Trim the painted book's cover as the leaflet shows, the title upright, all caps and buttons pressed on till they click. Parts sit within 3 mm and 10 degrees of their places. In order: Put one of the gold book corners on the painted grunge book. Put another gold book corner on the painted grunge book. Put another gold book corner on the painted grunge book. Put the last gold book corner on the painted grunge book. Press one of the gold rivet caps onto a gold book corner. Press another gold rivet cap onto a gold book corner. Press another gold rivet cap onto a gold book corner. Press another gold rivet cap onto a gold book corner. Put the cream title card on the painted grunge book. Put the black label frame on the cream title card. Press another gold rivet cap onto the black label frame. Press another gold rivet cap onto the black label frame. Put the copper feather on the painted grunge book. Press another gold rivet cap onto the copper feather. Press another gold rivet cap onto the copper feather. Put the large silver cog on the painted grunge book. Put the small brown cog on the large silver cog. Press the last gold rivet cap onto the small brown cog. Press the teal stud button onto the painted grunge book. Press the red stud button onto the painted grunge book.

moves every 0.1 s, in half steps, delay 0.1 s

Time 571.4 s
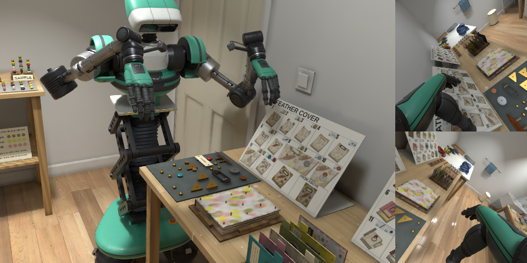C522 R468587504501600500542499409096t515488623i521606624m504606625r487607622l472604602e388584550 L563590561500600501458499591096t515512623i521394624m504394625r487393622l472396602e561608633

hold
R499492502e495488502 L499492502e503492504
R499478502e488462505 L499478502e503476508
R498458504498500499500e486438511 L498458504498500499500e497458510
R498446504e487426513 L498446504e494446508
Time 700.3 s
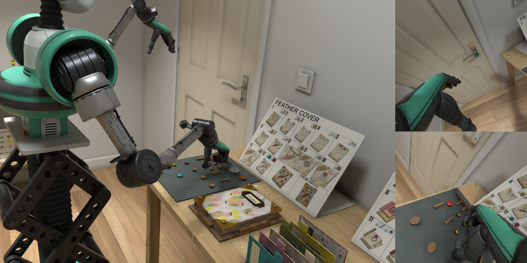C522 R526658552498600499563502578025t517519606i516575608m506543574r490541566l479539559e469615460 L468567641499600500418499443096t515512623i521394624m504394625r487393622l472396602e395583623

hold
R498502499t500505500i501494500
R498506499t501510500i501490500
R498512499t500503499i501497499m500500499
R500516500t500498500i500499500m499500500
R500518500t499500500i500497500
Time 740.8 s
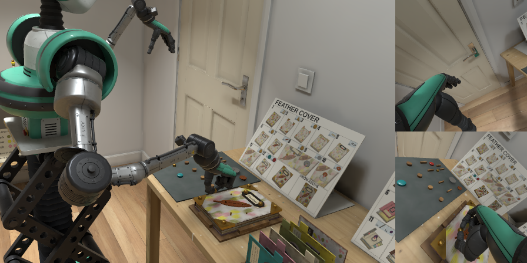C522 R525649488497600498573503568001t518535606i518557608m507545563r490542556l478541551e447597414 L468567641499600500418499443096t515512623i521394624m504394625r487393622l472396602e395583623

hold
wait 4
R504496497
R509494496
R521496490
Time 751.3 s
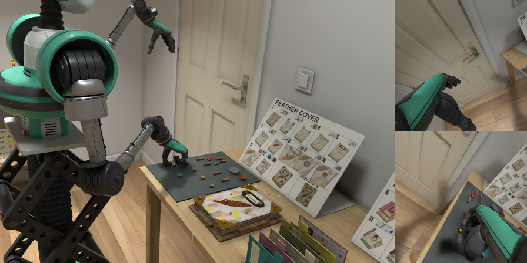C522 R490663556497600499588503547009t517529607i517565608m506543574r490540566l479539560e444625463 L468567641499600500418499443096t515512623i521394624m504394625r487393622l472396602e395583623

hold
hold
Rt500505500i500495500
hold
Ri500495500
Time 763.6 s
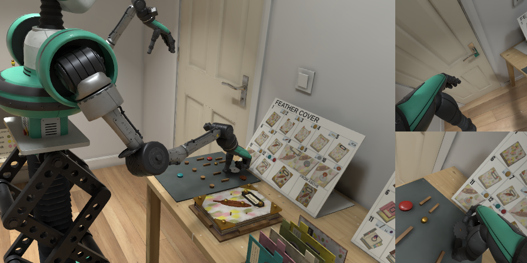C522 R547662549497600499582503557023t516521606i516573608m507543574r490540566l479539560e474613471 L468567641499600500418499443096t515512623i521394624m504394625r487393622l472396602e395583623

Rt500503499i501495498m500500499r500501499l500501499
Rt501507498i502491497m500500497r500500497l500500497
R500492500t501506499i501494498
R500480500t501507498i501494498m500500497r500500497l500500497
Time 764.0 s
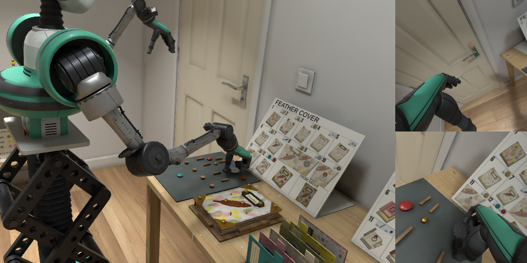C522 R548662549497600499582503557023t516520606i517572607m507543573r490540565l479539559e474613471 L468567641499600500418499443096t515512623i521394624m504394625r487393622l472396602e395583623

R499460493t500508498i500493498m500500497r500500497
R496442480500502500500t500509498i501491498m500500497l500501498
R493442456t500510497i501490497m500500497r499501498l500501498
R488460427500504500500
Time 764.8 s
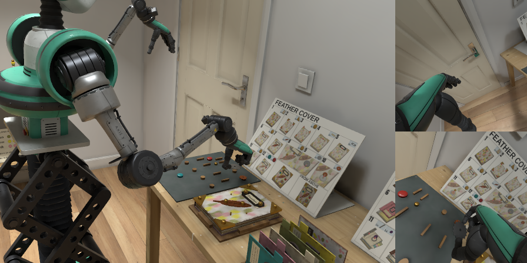C522 R544649525498600499585503552023t517520607i517572608m507544566r490541559l478541553e467612447 L468567641499600500418499443096t515512623i521394624m504394625r487393622l472396602e395583623

R481500369500508500500
R481498369499508502500t501515495i503486494m500500499r500501499l500501499
R482498370499508502500
R482500370497508501500e436472427
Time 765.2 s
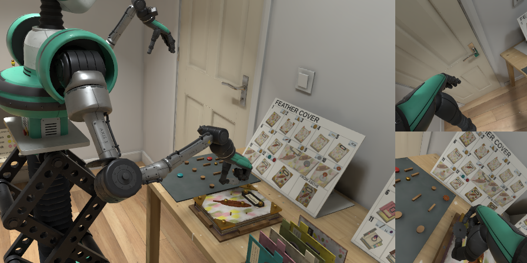C522 R540649499497600500588502547023t517520607i517572608m507545565r490542558l478541552e456607428 L468567641499600500418499443096t515512623i521394624m504394625r487393622l472396602e395583623

R484500376497508501500i502485494m500500499r500501498l500500499
R486500385500506500500
R489502407500506500500
R490506435
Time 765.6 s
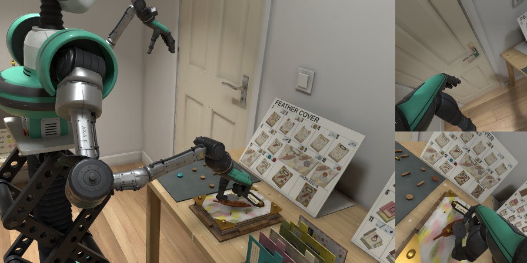C522 R536649474498600500590502543023t517520607i517572608m507545564r490543556l478542551e443602418 L468567641499600500418499443096t515512623i521394624m504394625r487393622l472396602e395583623

R496510464497502501500
R499516484
R500516496
hold
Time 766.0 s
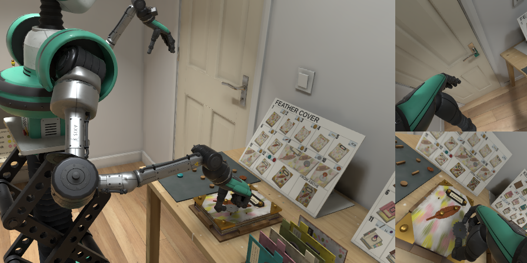C522 R535651467497600499591503541023t517520607i517572608m507545563r490543556l478542551e441602417 L468567641499600500418499443096t515512623i521394624m504394625r487393622l472396602e395583623

hold
hold
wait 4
R500500500504504500500
R500504500509506500500
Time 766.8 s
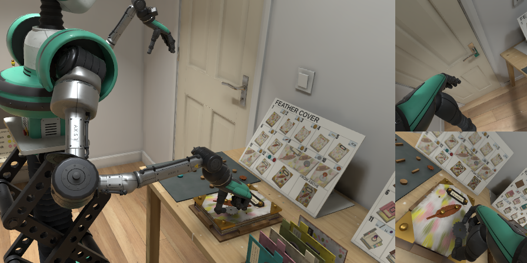C522 R535652467497600499591503541023t517520607i517572608m507545563r490543556l478542551e440602417 L468567641499600500418499443096t515512623i521394624m504394625r487393622l472396602e395583623

R500508500
R500512500
R500514500
R500514500
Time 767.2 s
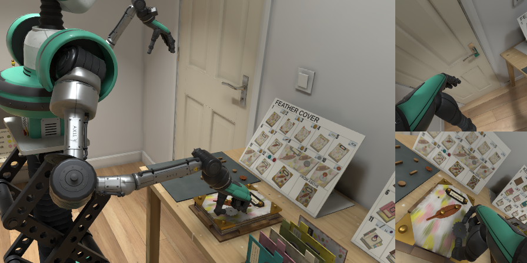C522 R535654468497600503592502539023t517520607i517572608m507545563r490543556l478542551e439603418 L468567641499600500418499443096t515512623i521394624m504394625r487393622l472396602e395583623

R500508500
R500504500
R500502500
hold
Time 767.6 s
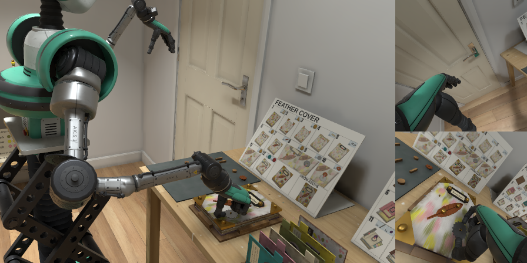C522 R535656468497600503592502539023t517520607i517572608m507545563r490543556l478542551e439603418 L468567641499600500418499443096t515512623i521394624m504394625r487393622l472396602e395583623

hold
Rt501512497i502488496m500500499
Rt500504499i500496499m500500499
Rt500499500i500501500m500500501
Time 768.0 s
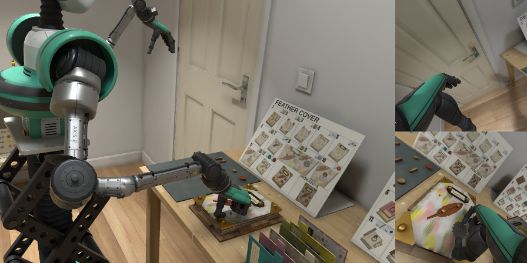C522 R535656468497600503592501539023t517520607i517572608m507545563r490543556l478542551e439603418 L468567641499600500418499443096t515512623i521394624m504394625r487393622l472396602e395583623

Rt500498500i500502500m500500501
Rt500497500i500503500
Rt499496500i499505500m500500501r500499501l500499501
Rt499498500m500499505r500499502l500500503
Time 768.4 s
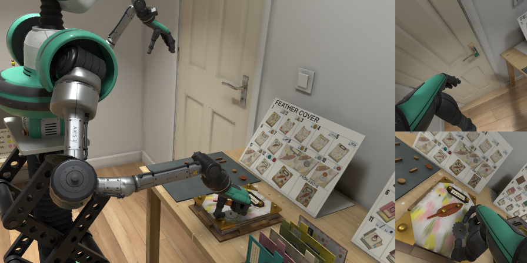C522 R535656468497600503592501539027t516518607i517575608m507545564r490543556l478541551e439603418 L468567641499600500418499443096t515512623i521394624m504394625r487393622l472396602e395583623

Rm500500506r500498506l501498505
R500498500m500500506r500499504l501499503
R500486500m500500505
R499474502i500499500m500499504r500500502l500500502
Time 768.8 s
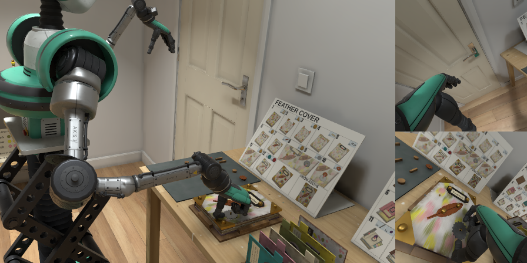C522 R535656468497600503592502539029t516517607i516577608m507544570r490541561l478540555e439603418 L468567641499600500418499443096t515512623i521394624m504394625r487393622l472396602e395583623

R502464514
R507464530
R516476557m500500501r500500502l500500502
R523490583
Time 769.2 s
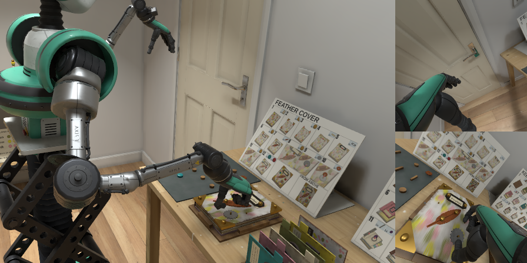C522 R537649474497600503592501539028t516517607i516577608m507543574r490541563l478540558e444603419 L468567641499600500418499443096t515512623i521394624m504394625r487393622l472396602e395583623

R527498606r500500502
R532500619498500499500r500500502
R534500624l501499501
R533500626498502499500r500499501
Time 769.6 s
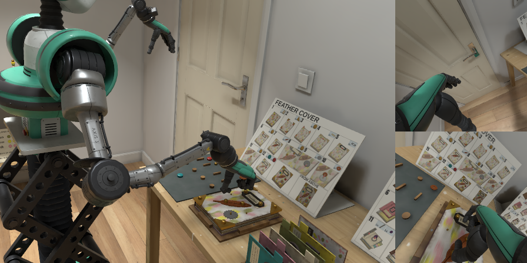C522 R544649497497600501592502539028t516517607i516576608m507543574r490541565l478540559e459608431 L468567641499600500418499443096t515512623i521394624m504394625r487393622l472396602e395583623

R532498628
R533500626498500499500
R529504620
R527512607
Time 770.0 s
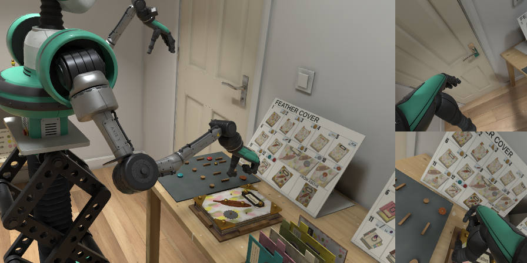C522 R551649523497600499592503538028t516517607i516576608m507543574r490540566l479539560e471611452 L468567641499600500418499443096t515512623i521394624m504394625r487393622l472396602e395583623

R520526584
R513538558
R507536530501502498500
R502526510
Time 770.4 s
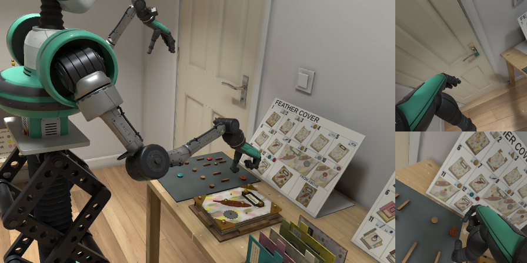C522 R554655536498600499592503538028t516517607i516576608m507543574r490540566l479539560e475612465 L468567641499600500418499443096t515512623i521394624m504394625r487393622l472396602e395583623

R498514499500500500500
R498506499
hold
hold
hold
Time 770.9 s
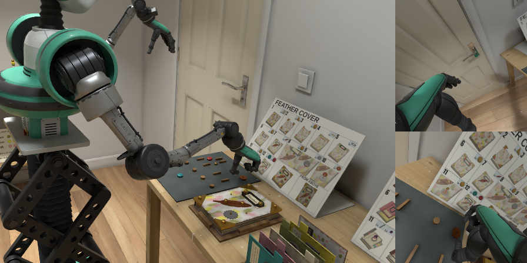C522 R554656536498600499592503538028t516517607i516576608m507543574r490540566l479539560e474612465 L468567641499600500418499443096t515512623i521394624m504394625r487393622l472396602e395583623

R498502499t501506499i501495499
R498506499500502500500
R498512499i501495500
R498516499
R501518498
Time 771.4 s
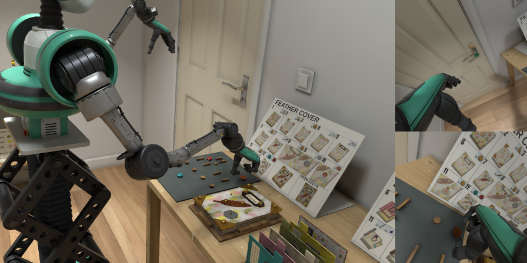C522 R554658536498600499593503537020t516522606i517571608m507543574r490540566l479539560e474613465 L468567641499600500418499443096t515512623i521394624m504394625r487393622l472396602e395583623

R501518498t500499500i500498499
R500512500t500503499i501494498m500500498r500500498l500501498
R500508500t501501500i499500500m499500500r500500501l500501500
R500504500t500502499i500497499m500500499r499500500l500500499
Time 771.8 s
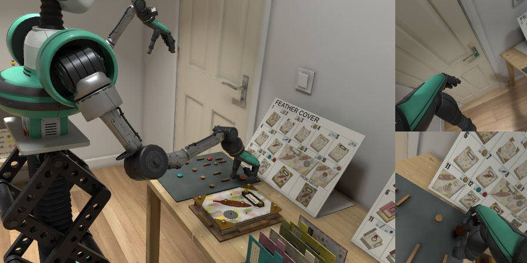C522 R554661536498600499593503537017t516524606i518567607m507543573r490540565l479539559e473613466 L468567641499600500418499443096t515512623i521394624m504394625r487393622l472396602e395583623

Rt500499501i499503501m500500501r500500501l500499501
hold
hold
Rt501505500i501495500
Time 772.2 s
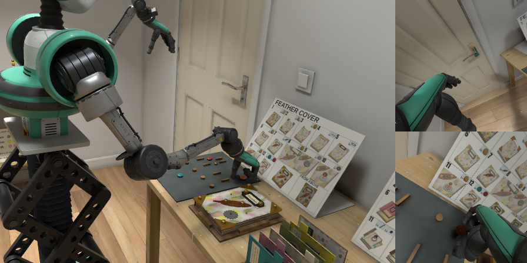C522 R554662536498600499593503537018t517524606i517570607m506543574r490540566l479539559e473613466 L468567641499600500418499443096t515512623i521394624m504394625r487393622l472396602e395583623

Ri501495500
hold
Rt499500500i499500500
Rt500503498i501495498m500500499r500500499l500501499
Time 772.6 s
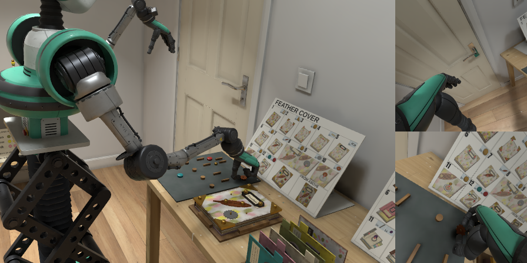C522 R554662536498600499593503537012t517527607i518566608m506543574r490540566l479539559e473613466 L468567641499600500418499443096t515512623i521394624m504394625r487393622l472396602e395583623

Rt501508496i502490495m500500497r500500497l501501498
Rt501512495i502487494l501501497
Rm500500497r500500497
R500492500t501514494i502486494m500500497r500500497l500500498
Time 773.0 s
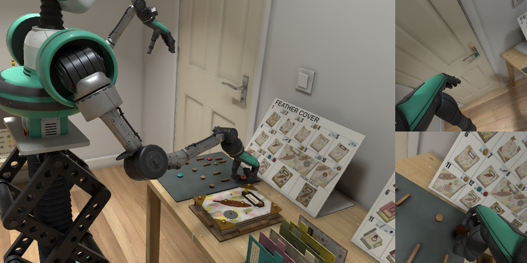C522 R554662536498600499593503537012t518527606i517565607m506543571r491540563l479540557e473613466 L468567641499600500418499443096t515512623i521394624m504394625r487393622l472396602e395583623

R500478500m500500497l500500498
R497458492m500500497r500500497l500500498
R493440479m500500497r500500497l500501498
R487442455
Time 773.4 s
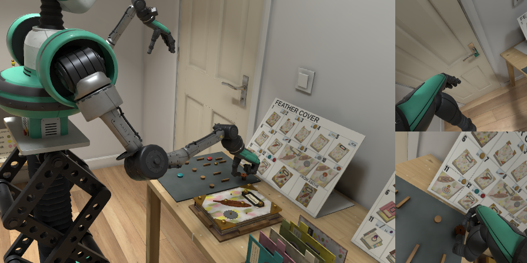C522 R554656535498600499593502537012t518527607i517565608m506543568r491540560l479540555e474612463 L469567641499600500418499443096t515512623i521394624m504394625r487393622l472396602e395583623

R481458427m500500497r499501498l500501498
R472480401
R468492381
R465498373m500501498r500501499l500501498
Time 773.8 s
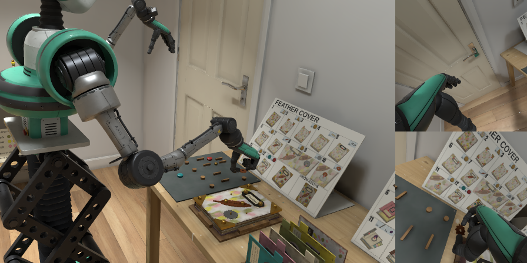C522 R549649519498600499593502537012t518527607i517565608m506543564r490541558l478541553e468612446 L468567641499600500418499443096t515512623i521394624m504394625r487393622l472396602e395583623

R466500371
R465500373
R465500373r500501499
R466500376
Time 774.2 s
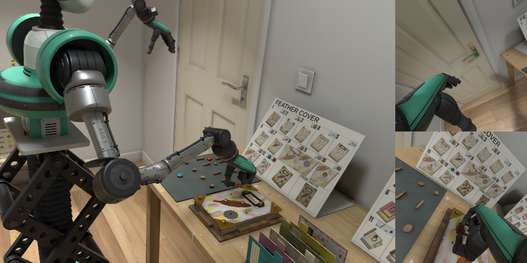C522 R542648493498600500593502537012t518527607i517565608m506544563r490541557l478542551e455606425 L468567641499600500418499443096t515512623i521394624m504394625r487393622l472396602e395583623

R469500384
R476502405
R484506434
R491510464
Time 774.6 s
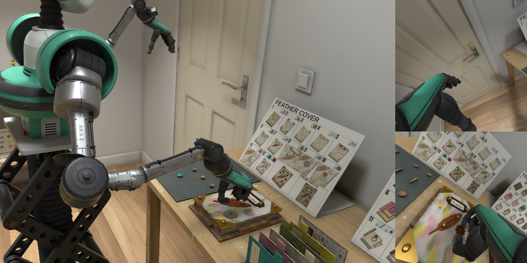C522 R536649471497600500593502537012t518527607i517565608m506544563r490542556l478542551e442601416 L468567641499600500418499443096t515512623i521394624m504394625r487393622l472396602e395583623

R496516485
R500514496
hold
R500502500
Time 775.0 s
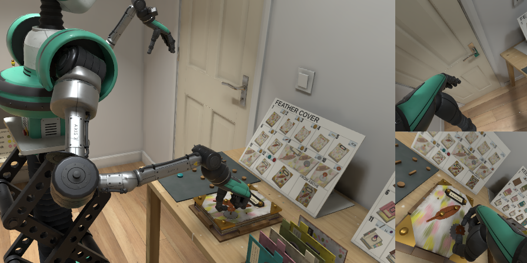C522 R535651468497600500593503537012t518527607i517565608m506544563r490542556l478542551e441601416 L468567641499600500418499443096t515512623i521394624m504394625r487393622l472396602e395583623

hold
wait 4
R501500498504500502500
R501502498507502504500
R501506498507502504500
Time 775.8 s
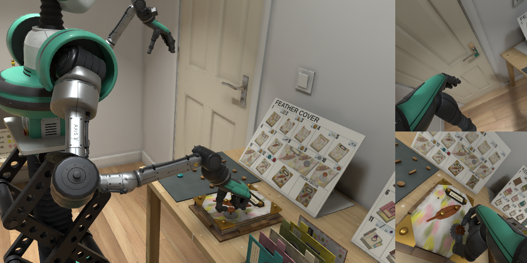C522 R535652468496600501593503537012t518527607i517565608m506544563r490542556l478542551e441601416 L468567641499600500418499443096t515512623i521394624m504394625r487393622l472396602e395583623

R501512498
R500514500
R500512500
R500508500
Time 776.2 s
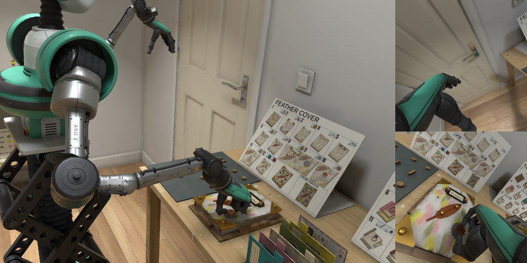C522 R535654468495600504593503536012t518527607i517565608m506544563r490542556l478542551e441602417 L468567641499600500418499443096t515512623i521394624m504394625r487393622l472396602e395583623

R500506500
hold
hold
hold
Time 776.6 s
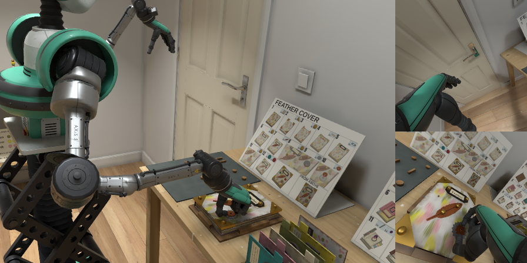C522 R535655468495600504593503536012t518527607i517565608m506544563r490542556l478542551e441602417 L468567641499600500418499443096t515512623i521394624m504394625r487393622l472396602e395583623

Rt500507497i502492497
Rt500499500i500499500
Ri500501500
Rt500498500i499502500
Rt500497500i500503500
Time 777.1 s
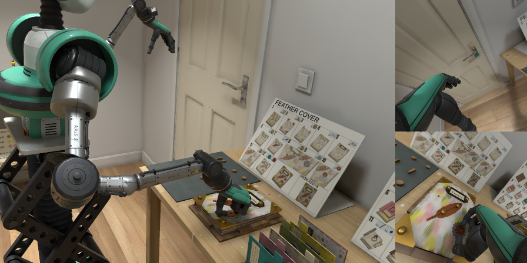C522 R535655468495600504593503536013t518526607i518565608m506544563r490542556l478542551e441602417 L468567641499600500418499443096t515512623i521394624m504394625r487393622l472396602e395583623

Ri499504500m500499504r500500503l500499503
Rm500499505
hold
R500492500i500501500r500499501
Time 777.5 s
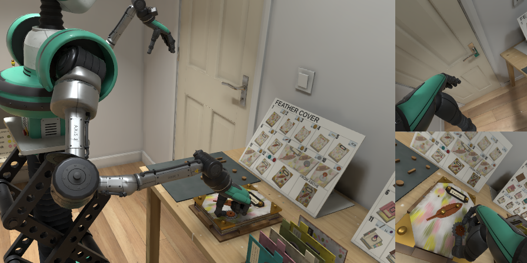C522 R535655468495600504593503536017t518524607i517569608m506543567r490542559l478541553e441602417 L468567641499600500418499443096t515512623i521394624m504394625r487393622l472396602e395583623

R500482500r500499501l501499501
R499476506t499501500m500500502r500499503l501499502
R498478517500502500500m500500504r500498503l501498503
R496486538500508500500m500500505r500498503
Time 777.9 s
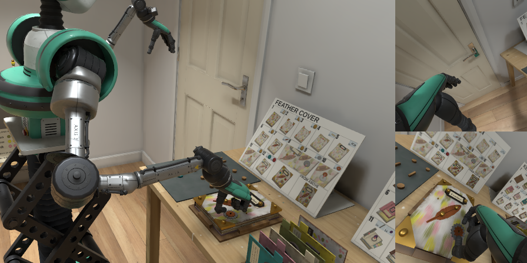C522 R535651469495600504593503536017t517524607i517570608m506543569r490540562l479540555e441601417 L468567641499600500418499443096t515512623i521394624m504394625r487393622l472396602e395583623

R495494567500514500500m500500504r500499503l500499503
R493500595497518501500m500500503
R492500614497522501500
R492500626498526499500r500501501l500500501
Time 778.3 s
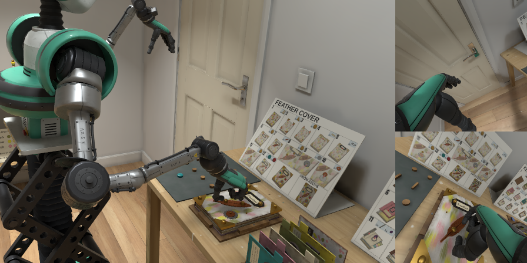C522 R534651487495600503597504524017t517525607i517570608m506543574r490539564l478539558e447608425 L468567641499600500418499443096t515512623i521394624m504394625r487393622l472396602e395583623

R491500630498526499500r500501501l500500501
R491500630498526499500r500501501
R492500628498526499500r500500501
R492500628498526499500
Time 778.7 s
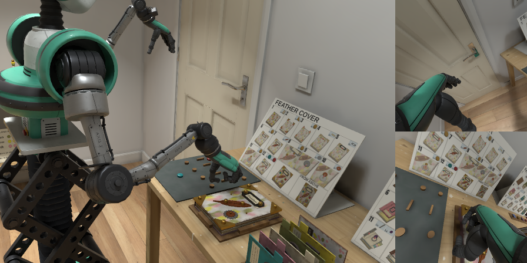C522 R533651514496600502600503505017t517525607i517570608m506543574r490540566l478539559e455618447 L468567641499600500418499443096t515512623i521394624m504394625r487393622l472396602e395583623

R492500628498526499500
R491500630498526499500
R490500631498524499500e529492624
R490502627498524499500e547472607
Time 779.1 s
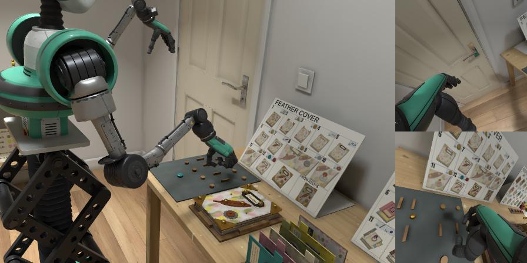C522 R531651541497600501599503486017t517525607i517570608m506543574r490540566l478539559e461620474 L468567641499600500418499443096t515512623i521394624m504394625r487393622l472396602e395583623

R492506617500522500500e557458591
R495516594500520500500e542460577
R495530567500514500500e517472564
R495534540500508500500
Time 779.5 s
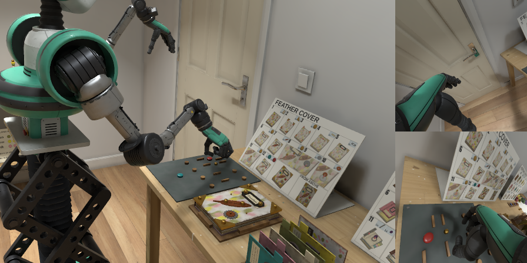C522 R530654561498600500596502472017t517525607i517570608m506543574r490540566l478539559e470612491 L469567641499600500418499443096t515512623i521394624m504394625r487393622l472396602e395583623

R498526517
R498518504
hold
hold
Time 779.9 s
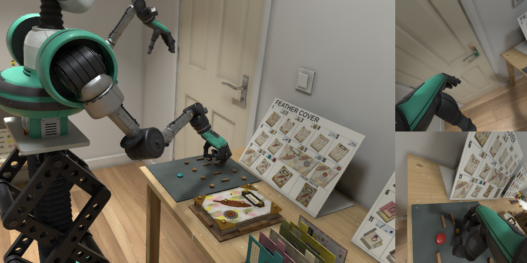C522 R530658563498600500596501471017t517525607i517570608m506543574r490540566l478539559e469611493 L468567641499600500418499443096t515512623i521394624m504394625r487393622l472396602e395583623

hold
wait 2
R503504499t501505500i501495500
R503508499t500504498i500496498
R502516501t500501500i500498500
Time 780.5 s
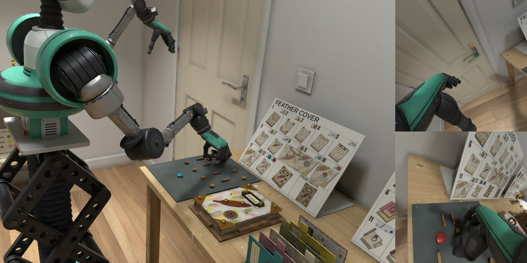C522 R530659563498600500596502471014t517527607i517567608m506543574r490540566l478539559e469611493 L468567641499600500418499443096t515512623i521394624m504394625r487393622l472396602e395583623

R499520502t500500499i500498499
R498518499t500504498i501494498m500500498r500500498l501501499
R500512500t500502500i500498500m499500500r499500500l501500500
Rt500504499i500496499m500500499r500500499l500500499
